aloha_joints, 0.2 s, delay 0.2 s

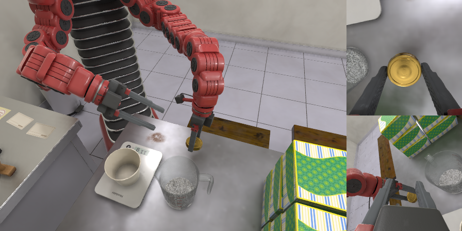R joints 43 25 -29 14 27 -31 15, 746 9 289, 44 72 -54, 32 -68 -66, 40. L joints 34 30 -21 4 11 -33 51, 729 142 74, 10 -20 -97, -65 73 -22, 60. Torso joints 545. Camera 1099 -81 695, -62 25 -74, 41 91 -4
[0.593, 0.522, -0.361, 0.068, 0.184, -0.568, 0.885, 0.74, 0.747, 0.439, -0.509, 0.237, 0.474, -0.541, 0.262, 0.50, 0.545]

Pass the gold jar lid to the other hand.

[0.618, 0.509, -0.297, 0.115, 0.509, -0.571, 0.856, 0.62, 0.732, 0.443, -0.511, 0.208, 0.476, -0.503, 0.219, 0.50, 0.544]
